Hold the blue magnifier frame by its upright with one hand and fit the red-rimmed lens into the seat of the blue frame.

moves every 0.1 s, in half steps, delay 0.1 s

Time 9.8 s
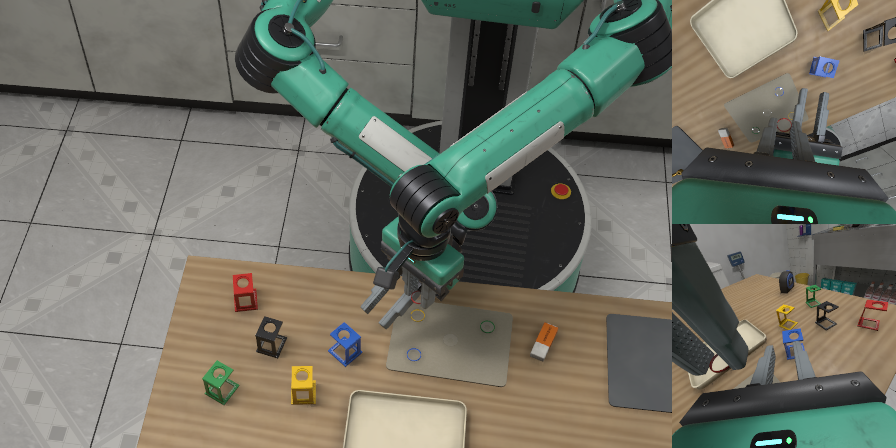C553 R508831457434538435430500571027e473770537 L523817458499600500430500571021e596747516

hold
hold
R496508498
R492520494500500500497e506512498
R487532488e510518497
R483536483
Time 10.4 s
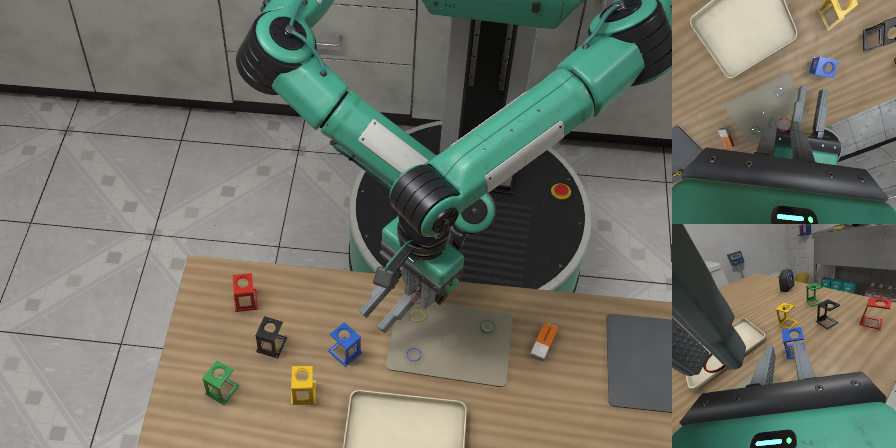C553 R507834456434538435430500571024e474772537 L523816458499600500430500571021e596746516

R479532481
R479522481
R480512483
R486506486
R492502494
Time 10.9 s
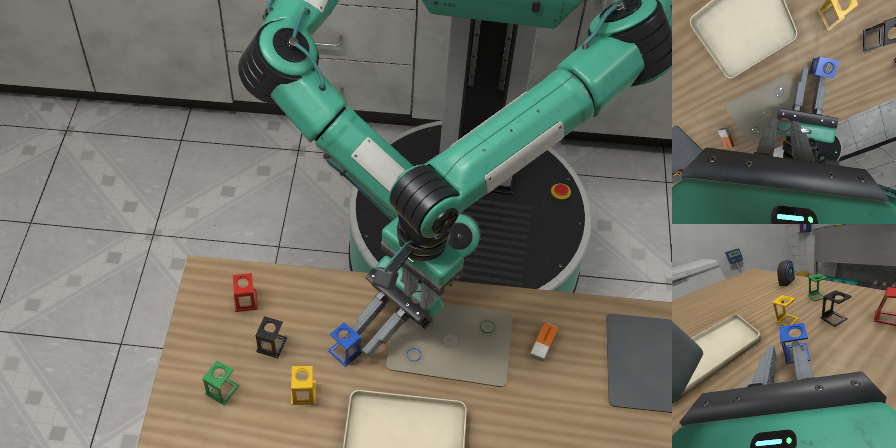C553 R501841450434538435430499571024e473776537 L523817458499600500430500571021e596746516

hold
R501498502
R501498502498498501476
hold
R500498503500500500500
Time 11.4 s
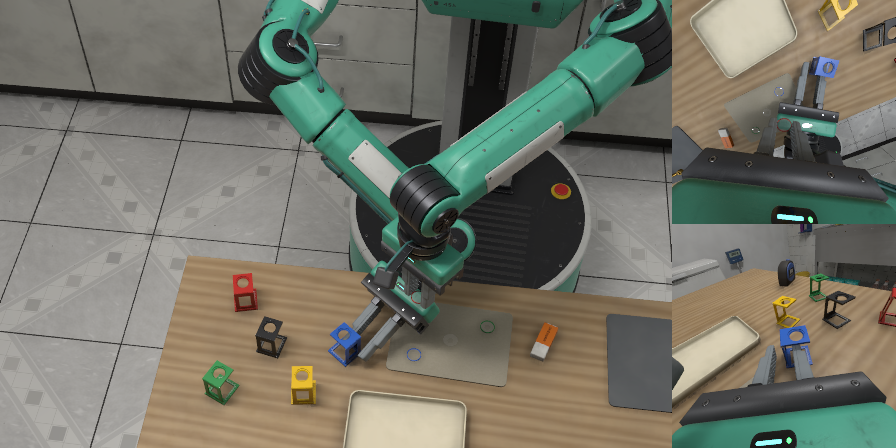C553 R501842450434537434429500571010e473776537 L523816458499600500430500571021e596746516

hold
hold
hold
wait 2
R504480502 L503480503
R514464504 L503464503
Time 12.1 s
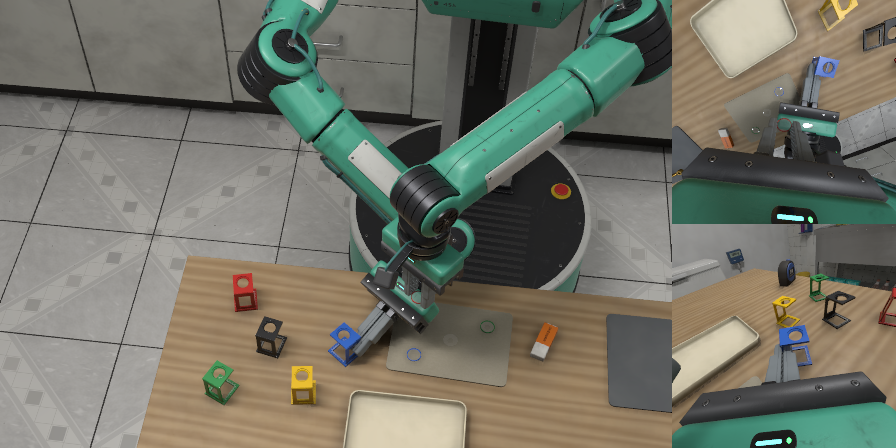C553 R501842450434538435429499571001e473775537 L523816458500600500430500571021e596746516

R546466511 L503464503
R579480517
R599490519 L501530502
R595496517e572508484 L501572502
R573498515e567494486 L501572502
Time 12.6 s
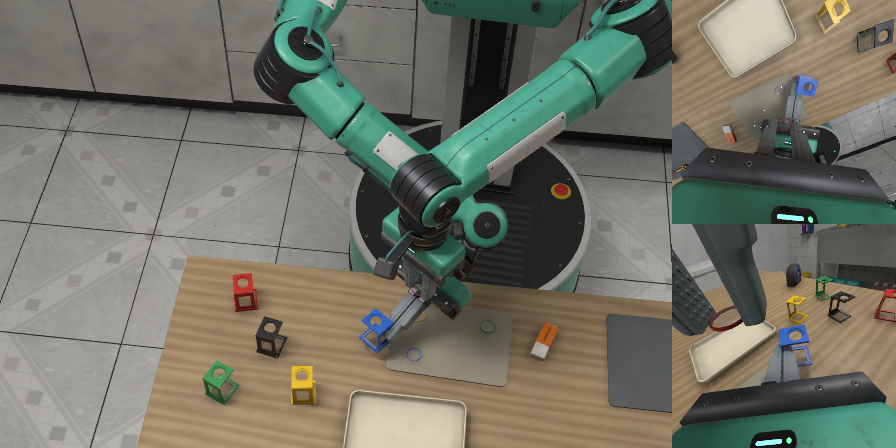C553 R518836453434538435429500571001e485774534 L523816458500600500430500571021e596748515

R546496511e552484490 L503544503
R522496508 L501518504
L501504504
hold
hold
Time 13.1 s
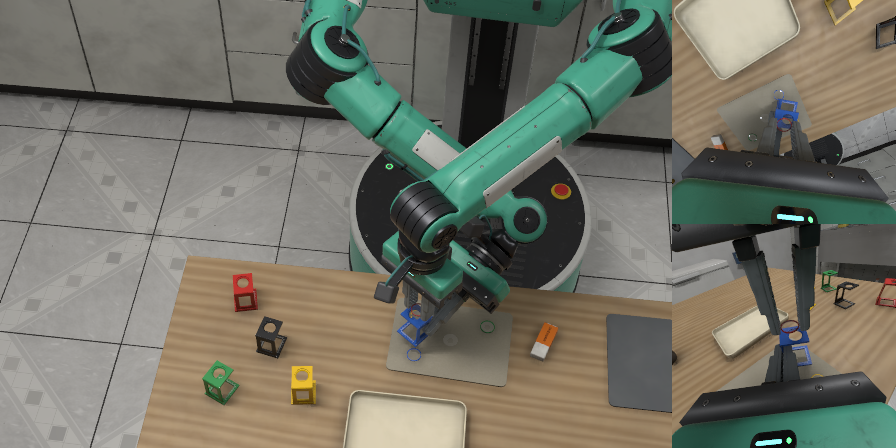C553 R527836455434537435429500571001e492772533 L523825458499600500430500571021e596750515

hold
hold
R500496503
hold
R500496503
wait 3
L498502504
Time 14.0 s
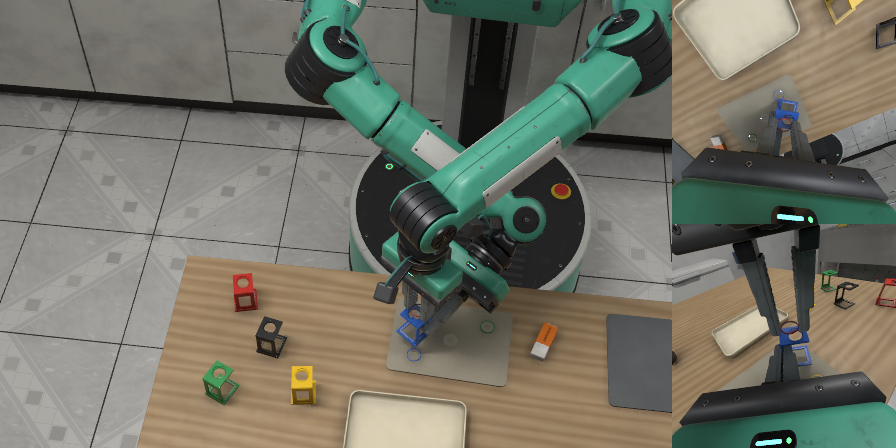C553 R527836455434538435429500571001e491772533 L523825458499600500430500571021e596750515

L495504507
L495506507
L497506505
L498506504
hold
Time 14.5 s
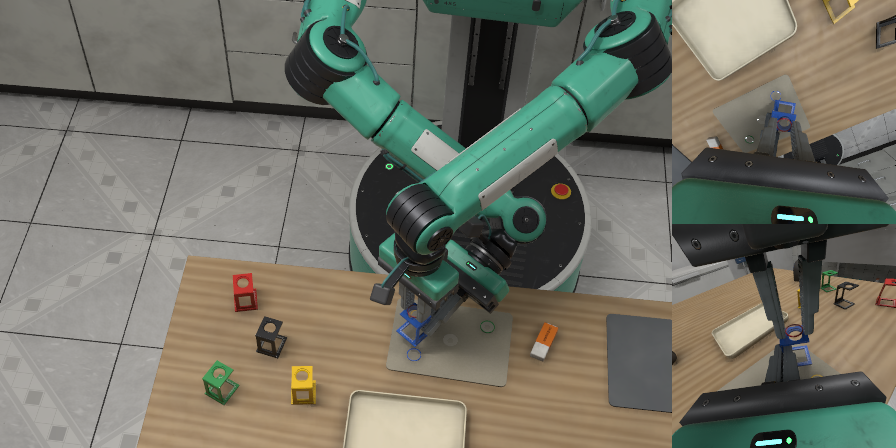C553 R527836455434537435429500571001e491772533 L522827459499600500430500571021e595752515

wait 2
L503500503
L503502503
L501502502
L500502503
L500504503
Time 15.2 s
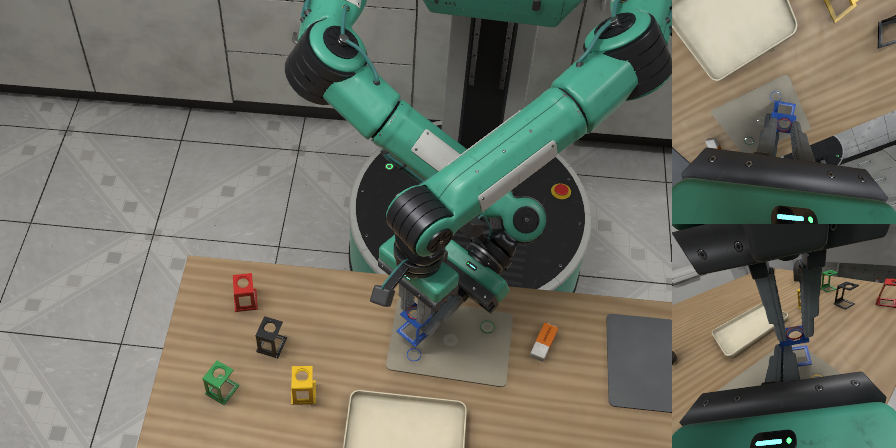C553 R527836455434537435429500571001e491772533 L522828458499600500430500571021e595752515

hold
L501498504
hold
hold
L501498502
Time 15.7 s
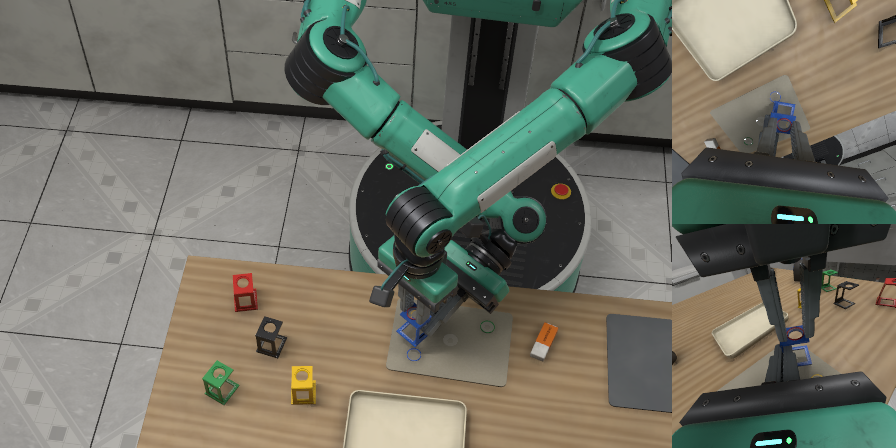C553 R527836455434538435429500571001e491772533 L522828459499600500430500571021e595752515

hold
hold
L503498503499500498511
hold
hold
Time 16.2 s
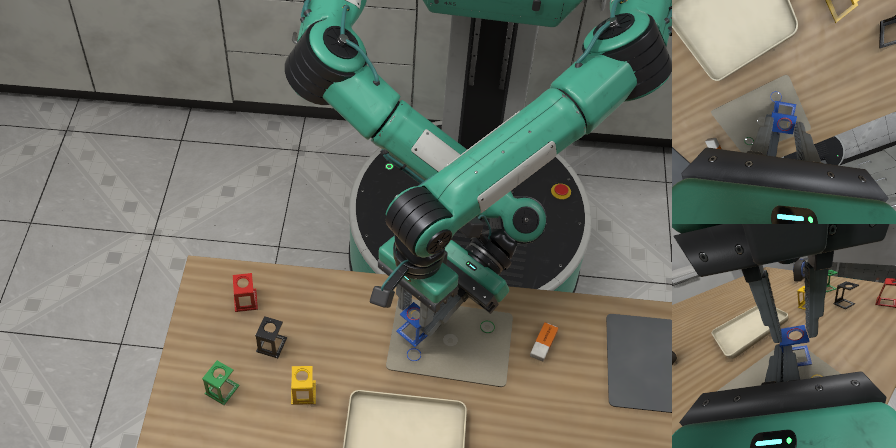C553 R527836455434538435429500571001e491772533 L522828459500600500430500571032e595752515

L500498503
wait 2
L500484503500500500503
L500466503500500500510
L496444498
R497498503 L491428492500500500506
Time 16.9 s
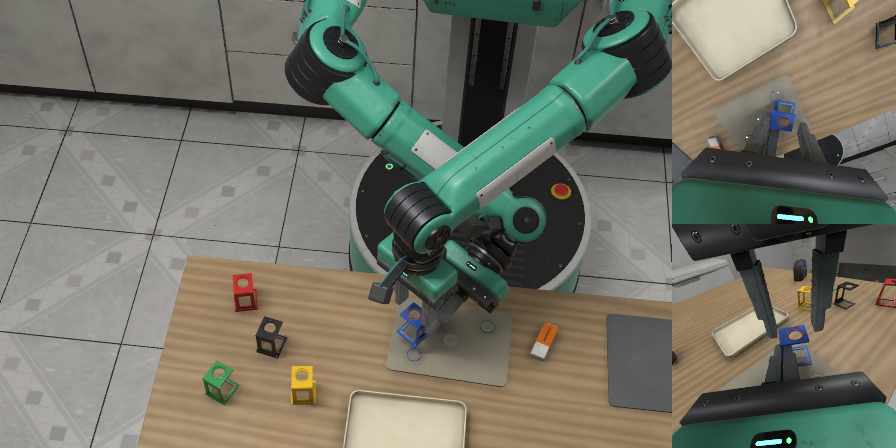C553 R527836455434538435429500571001e491772533 L522824458500600500430500571042e594749515

R487498500 L483424486
R469498497 L478430480
R447498493 L480450485
R429500490 L488468492
R419498487 L496484498
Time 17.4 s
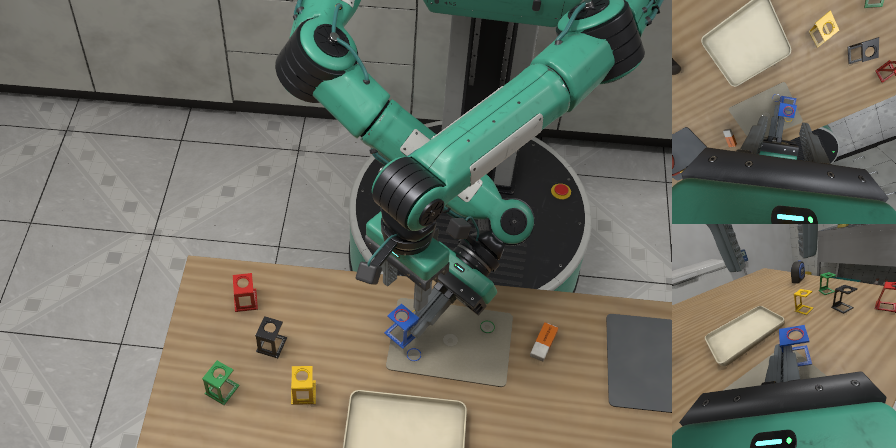C553 R518836453434538435429500571001e483771534 L517807454500600500430500571048e583750520

R419498487 L503494503500500500503
R435508492
R456520495
R480526498
R496524501
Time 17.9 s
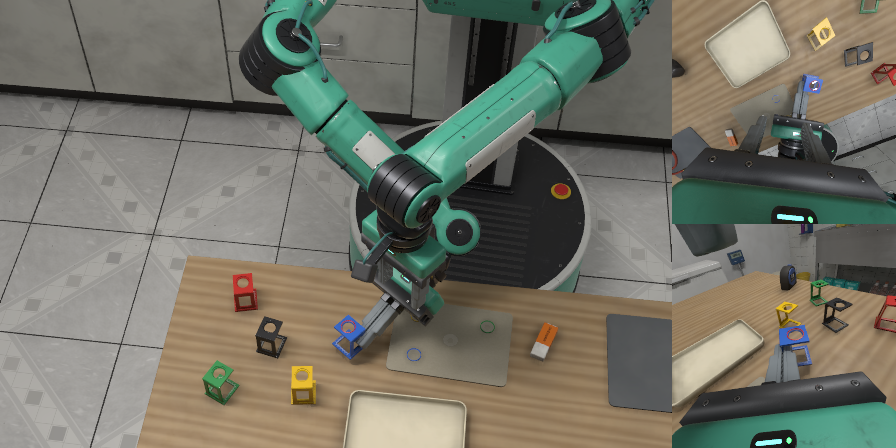C553 R501839450434538435429500571001e474772537 L516806453500600500430500571051e582750521

R503514503
R501504502
hold
hold
hold
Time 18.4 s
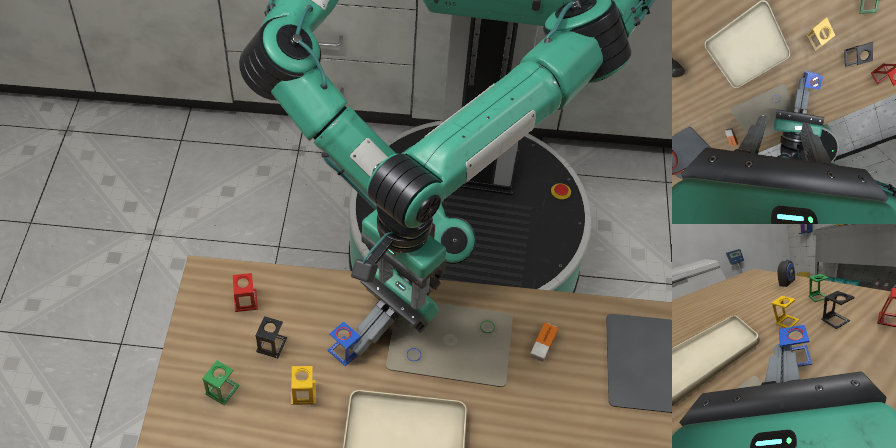C553 R500842450434537434429500571001e474773537 L516806453500600500430500571051e582750521

hold
hold
L505500503
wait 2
L504498505
hold
R501500502500500500523
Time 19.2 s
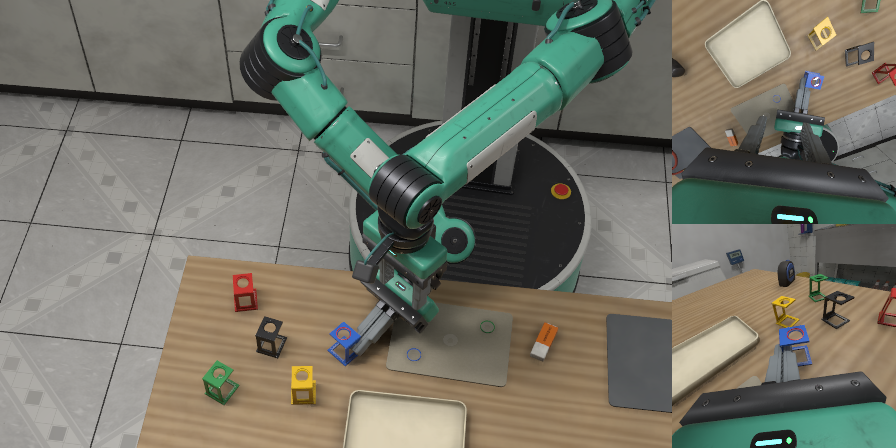C553 R500842450434537435429499571001e474773537 L517806453500600500430500571051e583750520

hold
hold
hold
R506492508e506496498
R516488516e510488497
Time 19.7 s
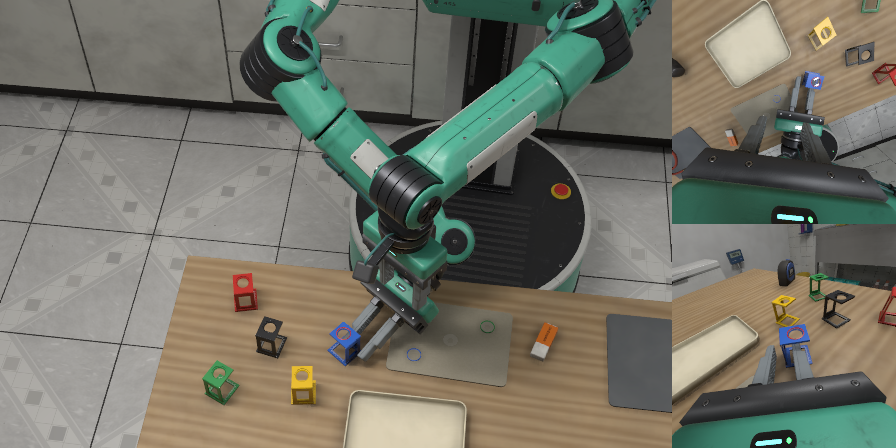C553 R501842450434537435429499571024e475773537 L517806453500600500430500571051e583750520

R530478530e507486496
R544466544
R548456548
R544442544
R534446534
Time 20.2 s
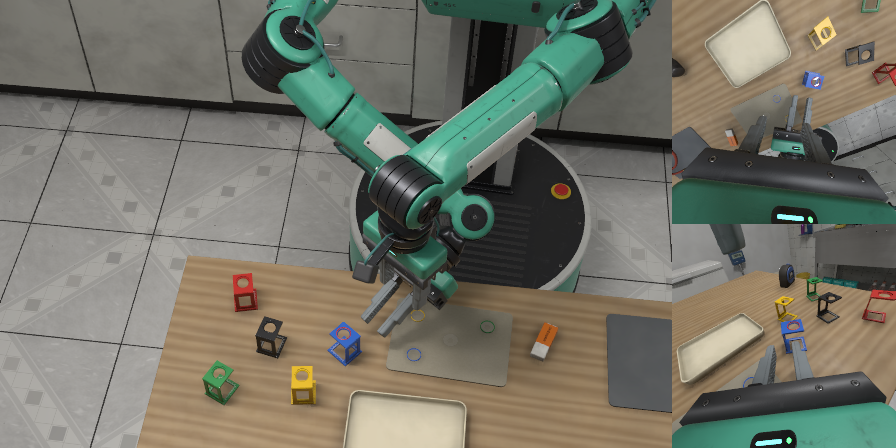C553 R510834459434537434429500571024e476766537 L517806453500600500430500571051e582751520

R525460523
R513476512
R505490506
hold
hold
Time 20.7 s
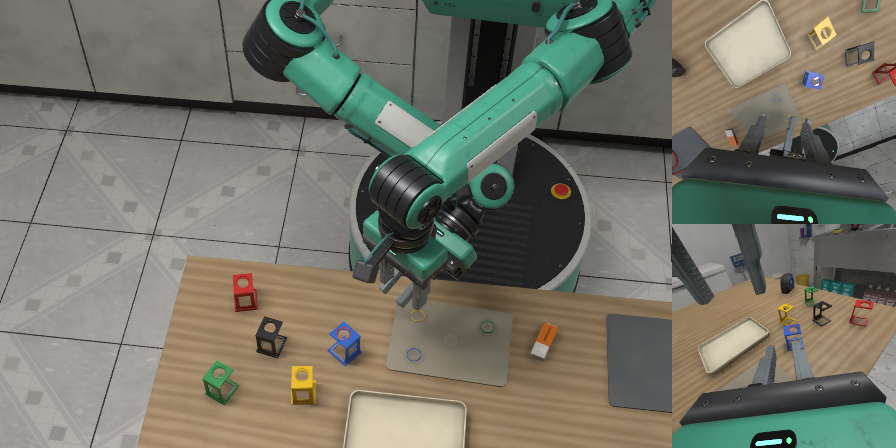C553 R514827464434537435429500571024e476763537 L517806453500600500430500571051e582751520

hold
hold
hold
hold
hold
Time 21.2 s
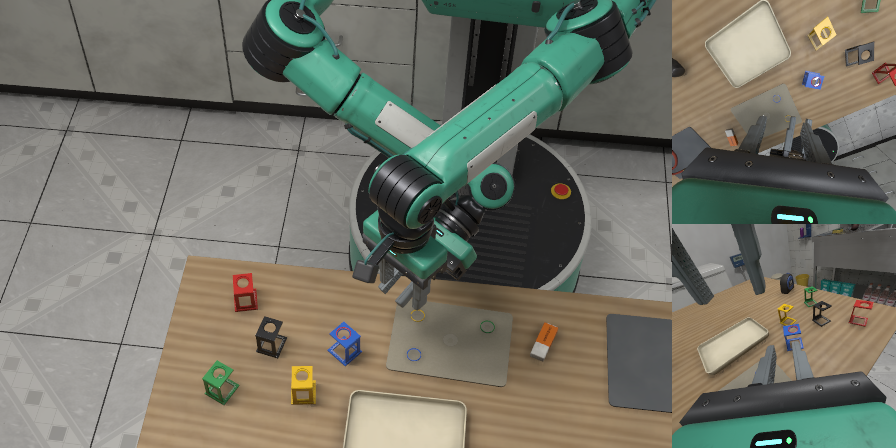C553 R514827464434537435429500571024e476763537 L517806453500600500430500571051e582751520

hold
hold
hold
hold
hold
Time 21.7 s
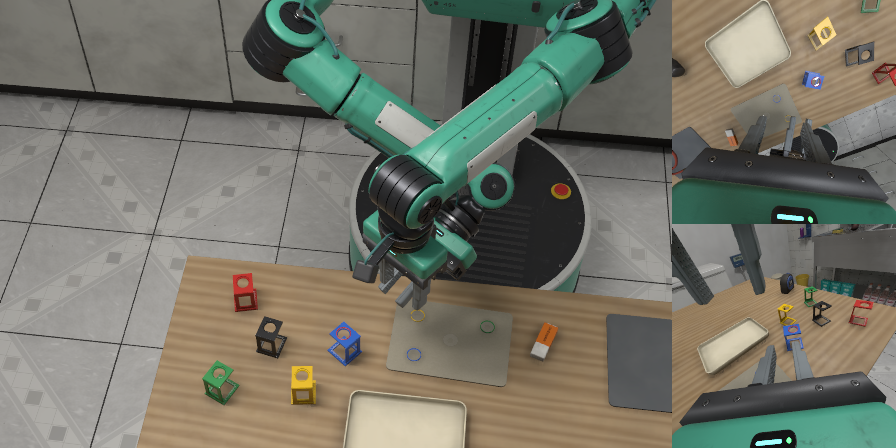C553 R514827464434537435429500571024e476763537 L517806453500600500430500571051e582751520

done
